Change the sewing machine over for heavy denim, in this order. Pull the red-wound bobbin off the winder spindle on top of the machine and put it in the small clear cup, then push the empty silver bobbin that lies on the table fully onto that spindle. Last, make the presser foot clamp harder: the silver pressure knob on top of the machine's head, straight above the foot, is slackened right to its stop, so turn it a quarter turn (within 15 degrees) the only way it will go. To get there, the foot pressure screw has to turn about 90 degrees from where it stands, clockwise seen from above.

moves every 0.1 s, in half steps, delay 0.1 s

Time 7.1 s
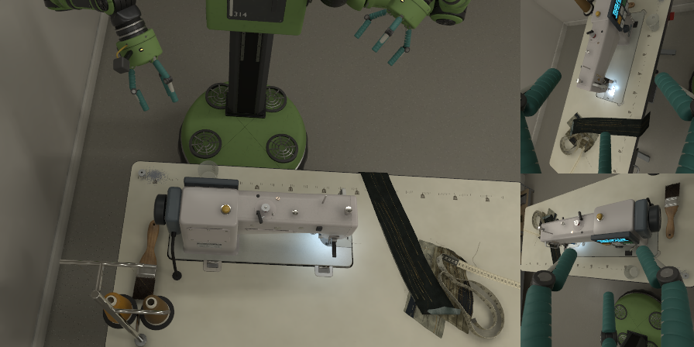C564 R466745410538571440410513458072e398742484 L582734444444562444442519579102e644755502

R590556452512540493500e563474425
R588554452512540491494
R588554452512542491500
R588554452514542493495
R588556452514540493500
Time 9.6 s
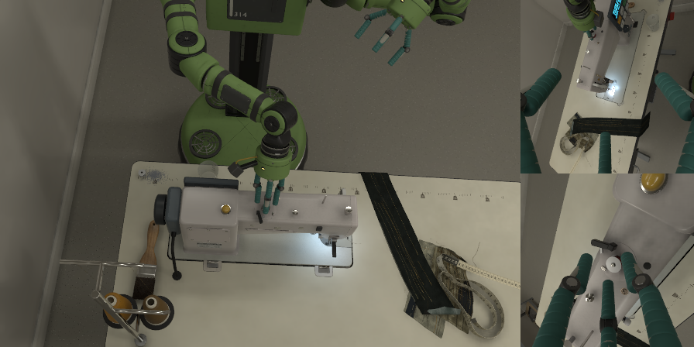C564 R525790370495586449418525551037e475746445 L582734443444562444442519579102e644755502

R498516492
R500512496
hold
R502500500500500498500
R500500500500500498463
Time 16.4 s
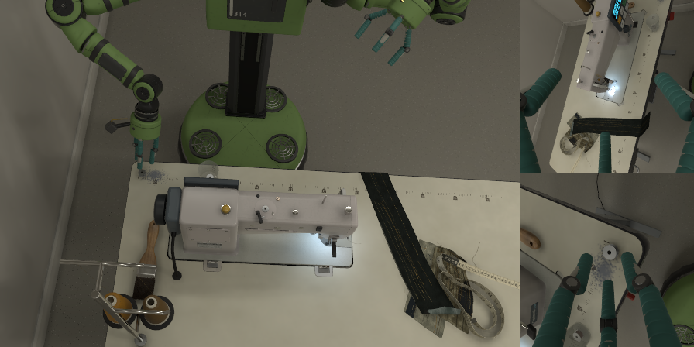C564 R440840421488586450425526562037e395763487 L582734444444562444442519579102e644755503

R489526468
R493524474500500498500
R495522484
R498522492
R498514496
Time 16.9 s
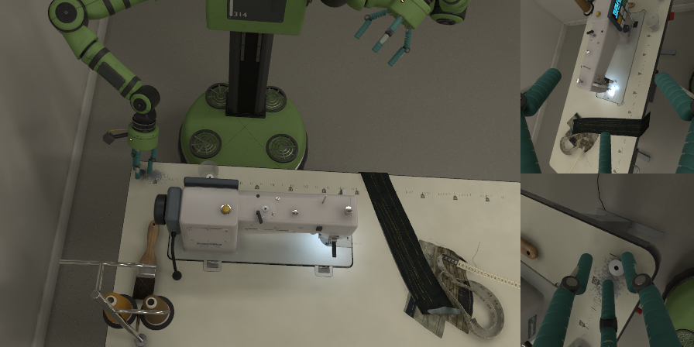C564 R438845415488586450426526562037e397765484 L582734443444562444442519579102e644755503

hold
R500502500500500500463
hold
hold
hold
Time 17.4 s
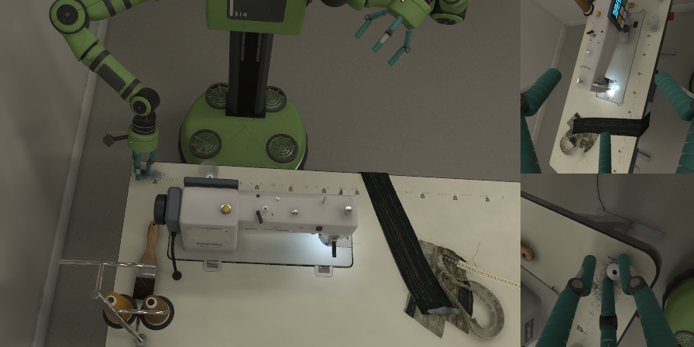C564 R438847415488586450426526562024e397766483 L582734444444562444442519579102e644755503

hold
hold
R502476498e498484500
R508452496
R526424491
R545412488
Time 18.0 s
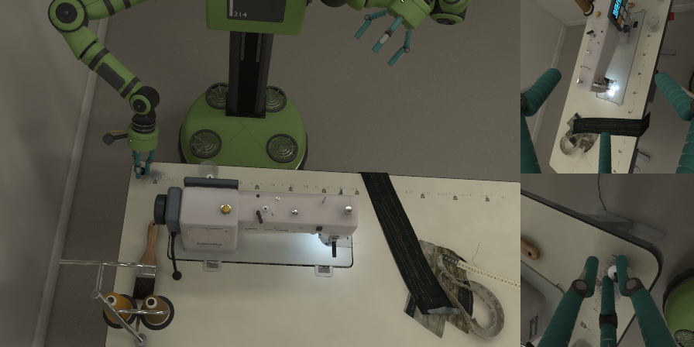C564 R438843414489586450426526561023e397764483 L582734443444562444442519579102e644755503

R563404481
R571402477e532460452
R575402477500502500500e537454444
R575400477
R575402479
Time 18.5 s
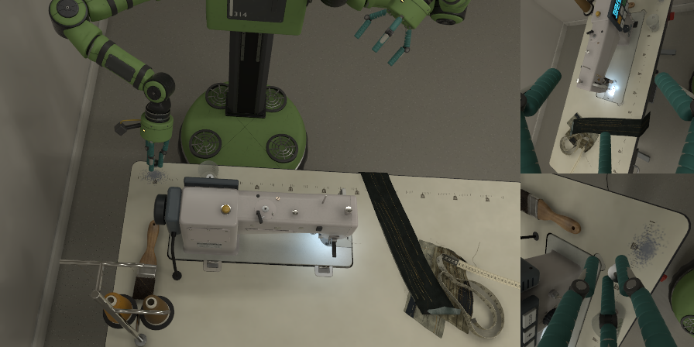C564 R452821410488586450426526562023e401756475 L582734443444562444442519579102e644755503

R575404475
R579408472502500498500
R583412466e568448447
R586418462500502498500
R590424458
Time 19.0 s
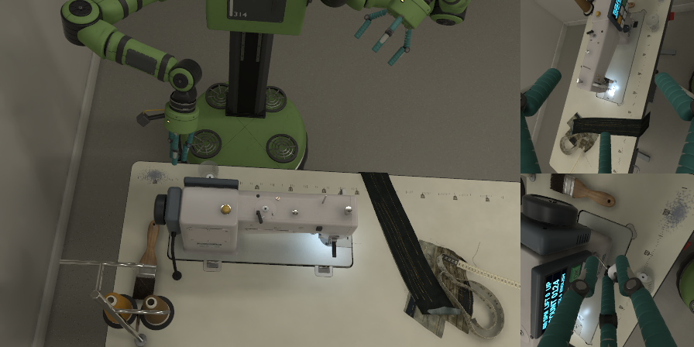C564 R470799404489586451427526563023e414745463 L582734444444562444442519579102e644755502

R594436452
R598446445
R599462437
R601472431500500498500
R601486427
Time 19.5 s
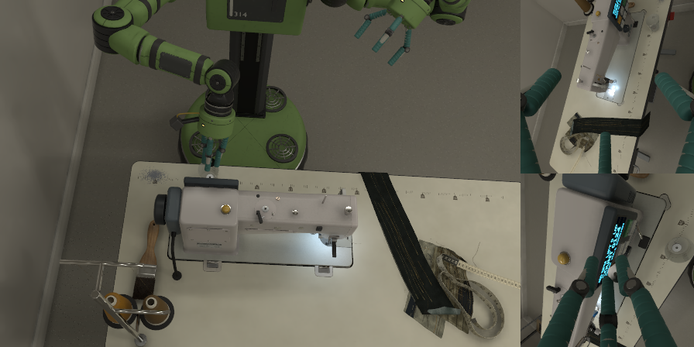C564 R490785394488586451427526563023e436737451 L582734444444562444442519579102e644755502

R601496425498500498500
R599504425
R595504426
R579510436
R560518449
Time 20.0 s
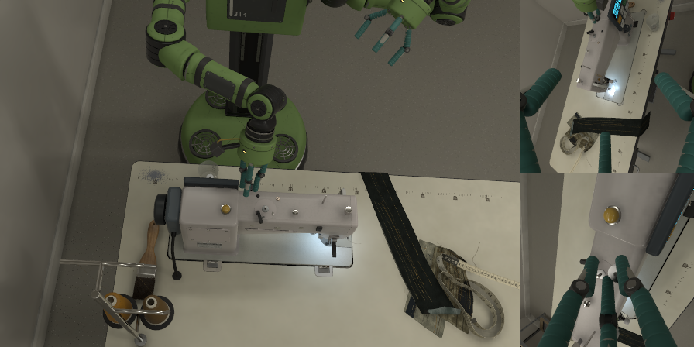C564 R516783376489587452428527564023e467739446 L582734443444562444442519579102e644755502

R534528464
R515532477
R501526488
hold
hold
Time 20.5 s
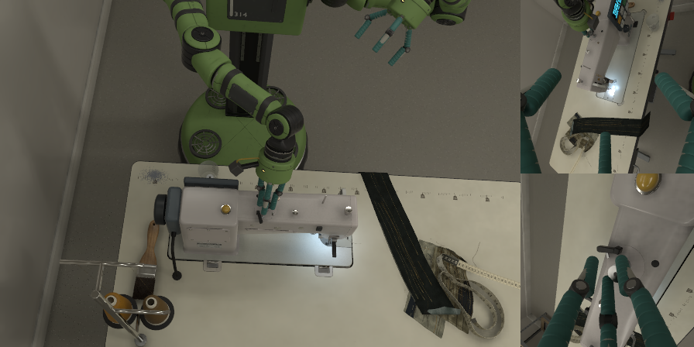C564 R525788368489586451428527564023e483745447 L582734444444562444442519579102e644755502

hold
hold
R500502498502502498500
R500504498502502496500
R500508500
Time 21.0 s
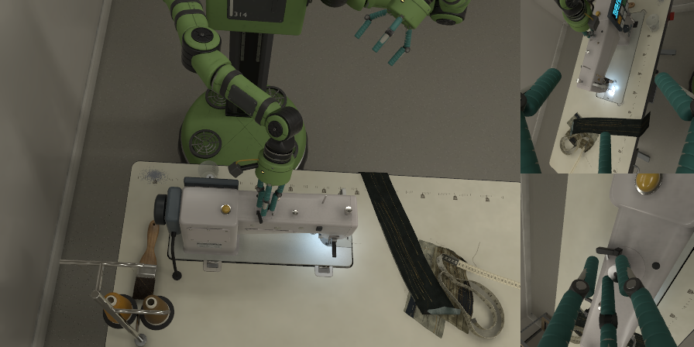C564 R525789368489587451428527564023e483745447 L582734444444562444442519579102e644755503

R500508500
R498508500
R500508500
R500506500
hold
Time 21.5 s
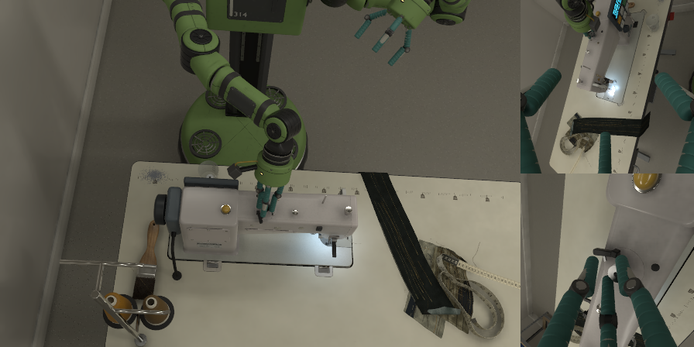C564 R525791368490587451429528564023e483746447 L582734444444562444442519579102e644755502

hold
R500508500
R500514500
R500518500
R500516500
hold
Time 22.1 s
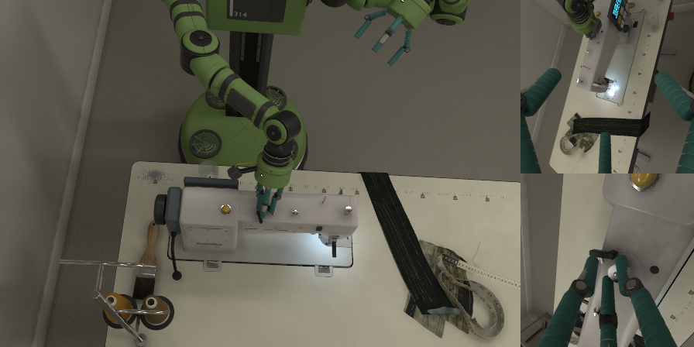C564 R525793368490587451429528564023e482747447 L582734444444562444442519579102e644755502

hold
hold
R500508498
R500502500502500500514
hold
hold
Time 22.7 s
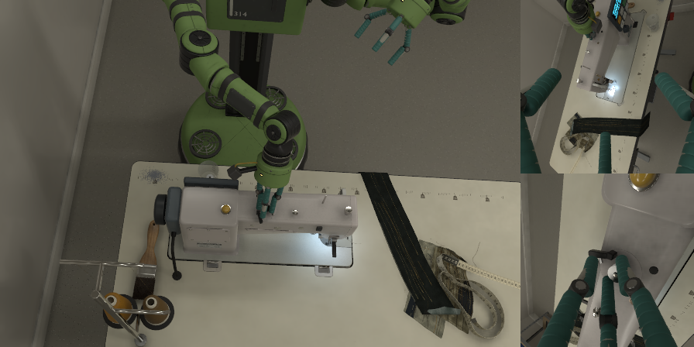C564 R525793368490586451429529564024e482747446 L582734444444562444442519579102e644755503

hold
R498500500
R500488500
R500478504500498500500
R503472512498490502500
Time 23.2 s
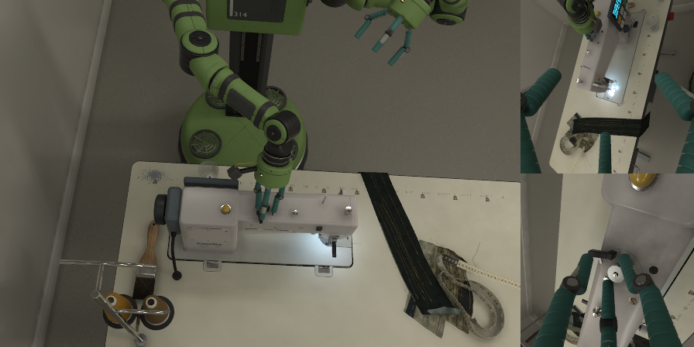C564 R524793368490587451429528564036e482747446 L582734444444562444442519579102e644755502

R505478524498482504500
R505484528498476506500
R505488528498478506500
R503494518500486504500
hold
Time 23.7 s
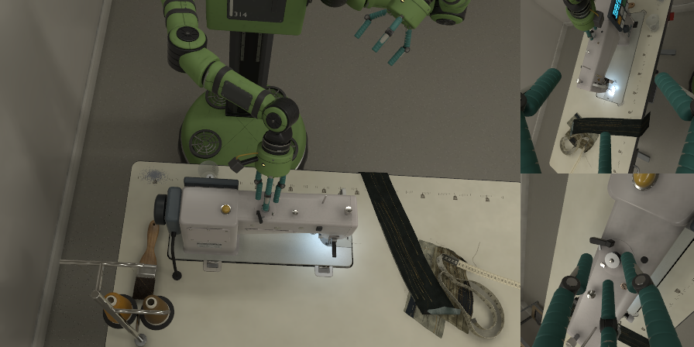C564 R525788373494586449420527554037e474743446 L582734444444562444442519579102e644755502

hold
hold
hold
R485492515502496500500 L495512478504488498493
R465482532504494500500 L492526456508476496488
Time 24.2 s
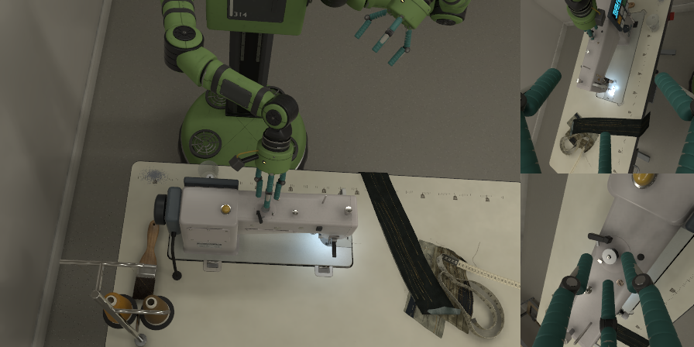C564 R526787374495586449418526552037e473743445 L582734443444562444442519579102e644755502

R442472549504490500500 L485538439512466495500
R431468561506488500500e394466511 L483540433512462495495
R425464570508486500500 L485540433512460495500
R425460572510486500500 L487540433512462493494
R425462572510486500500 L489542432512462493500
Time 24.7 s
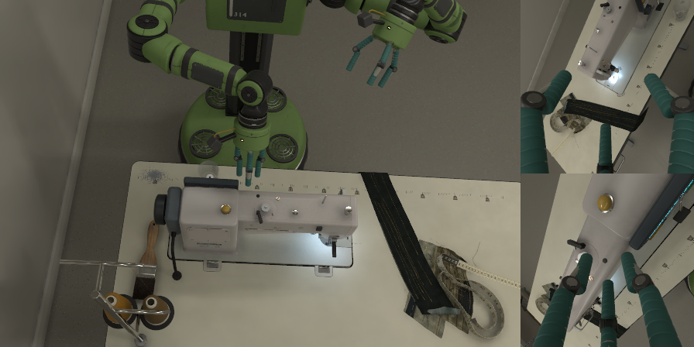C564 R512780387500588452414524545037e454737447 L579742429463569438423515562082e640757488

R425464570510486502500 L489542430512460493495
R435470559508488502500 L487542433512460493500e463490444
R450476546506490500500 L487540435512460493495e466478452
R471486529 L489540434512460495500e464474454
L489542432514460495494e462474454
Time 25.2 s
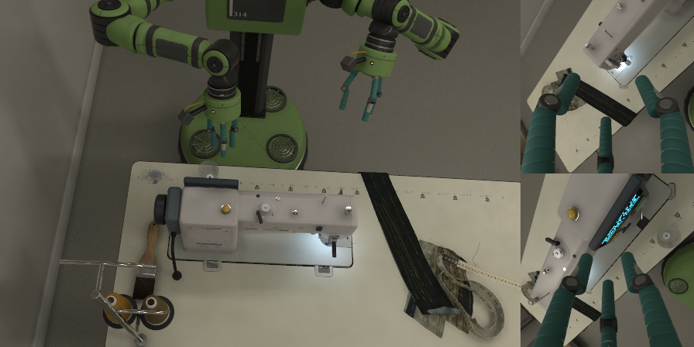C564 R497773400504590457410522537037e434733454 L576752413487577437408514536068e631755473

R500498502502500502500 L489542430514462495500e458472454
R502502498 L489544432512462493495e456466458
L489542434512462493500e452474456
L487542435512460495495e444472455
L487542435512462495500e438472455
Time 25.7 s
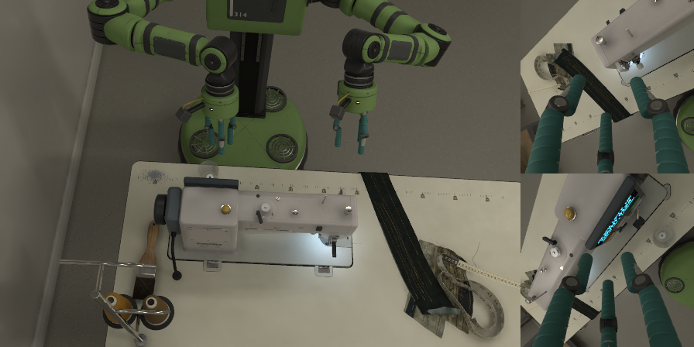C564 R497772401504591458410521537037e432733454 L573762397510583446402516507053e621748462

L487542435512462495495e434472457
L487540435512462495500e426482455
L487540435512462495495e416490454
L489544438512462495500
L495546442510466496500
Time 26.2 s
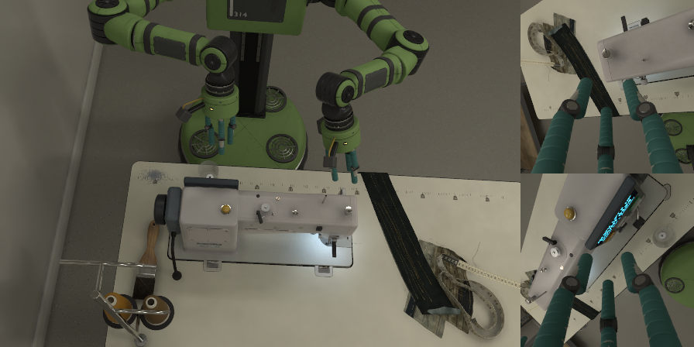C564 R497773401504591458410521537037e432733454 L570772382528587460405521478040e604743451

L504548452508478498500
R500500500 L512544465
L513530481
hold
L502504498498500500500
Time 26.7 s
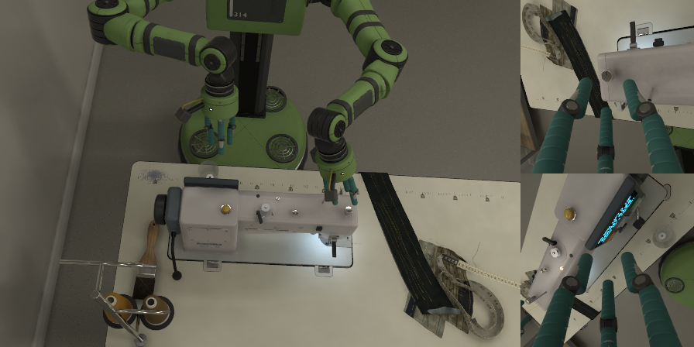C564 R497773401504591458410521537037e432733454 L572780373535588469409524467040e592745446

hold
hold
L510518490
L519536481
L521546479
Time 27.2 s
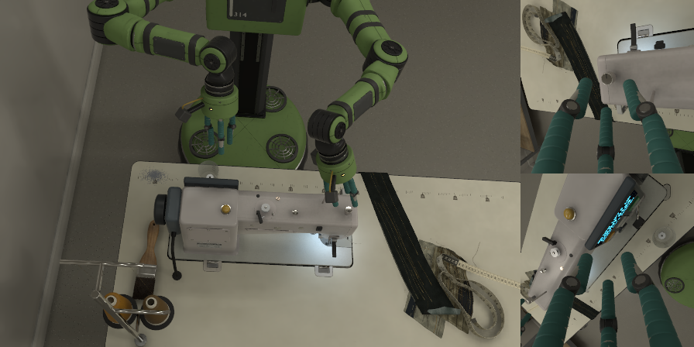C564 R496773401504591458410521537037e432733454 L573782372535588468409524466040e593746446

L515542483
L510534490
L506528496
L502518500
hold
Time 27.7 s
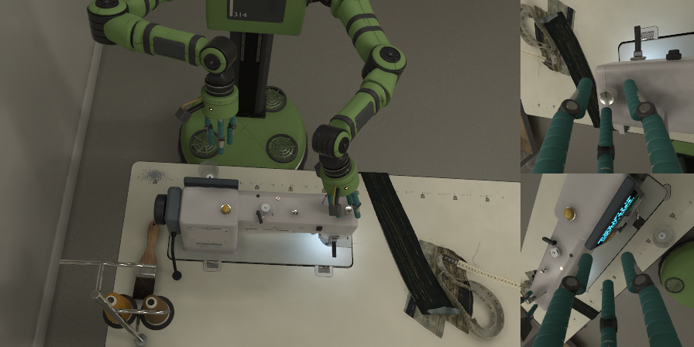C564 R496773401504591458410521537037e432733454 L575791369535588468409524466040e593751445

L500502500
L500500500500500502460
hold
hold
hold
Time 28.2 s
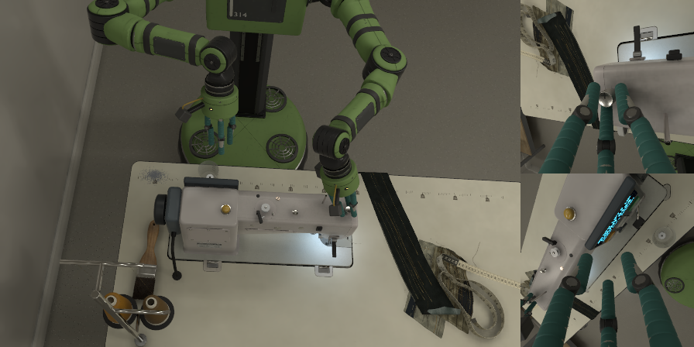C564 R497773401504591458410521537037e432733454 L576792369534588468409523466020e593751445

hold
hold
L500500500500516500500
L500500500500532500500
L500500500500544500500
L500500500500544500500
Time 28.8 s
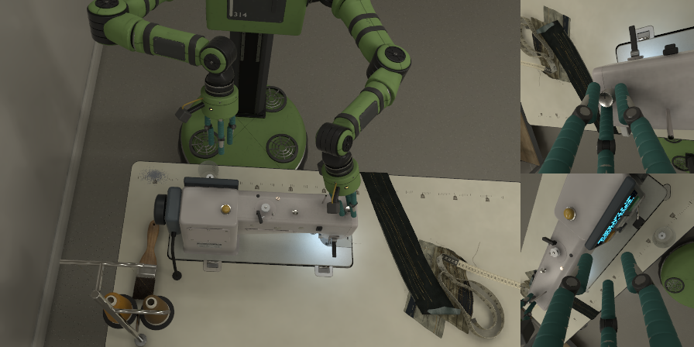C564 R497773401504591458410521537037e432733454 L576792369530588464405523478020e596751446

L500500500500544500500
L500500500500544500500
L500500500500544500500
L500500500500544500500
L500500500500544500500
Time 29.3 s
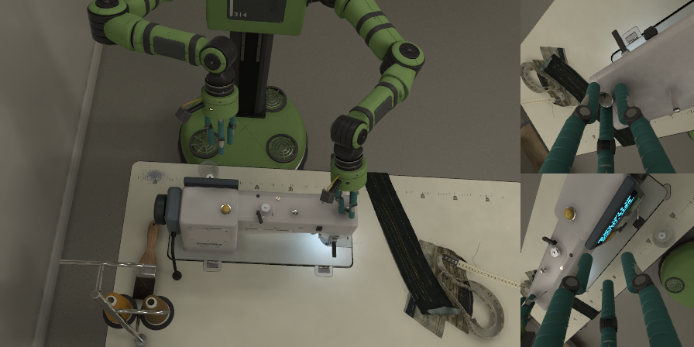C564 R497773401504591458410521537037e432733454 L576792369515589456404523513020e605753450

L500500500500544500500
L500500500500544500500
L500502500500544500500
L500502500498544500500
L500502500498544502500
